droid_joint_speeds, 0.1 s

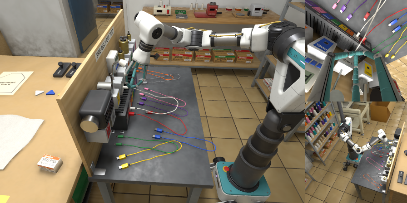R joints 74 28 -50 82 -125 101 123, 696 -110 216, 35 3 -94, -9 100 0, 0, tips 0 -8 199, 4 2 200, -6 2 199. Torso joints 351. Base. Camera 561 629 740, 3 -77 -64, -100 -4 1

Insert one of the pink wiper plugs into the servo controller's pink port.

[0.00, 0.00, 0.00, 0.00, 0.00, 0.00, 0.00, 0.88, 0.000, -0.051, 0.002, 0.072, 0.036, 0.001, -0.050, 0.028, 0.002, 0.000, 0.000, 0.000, 0.00]
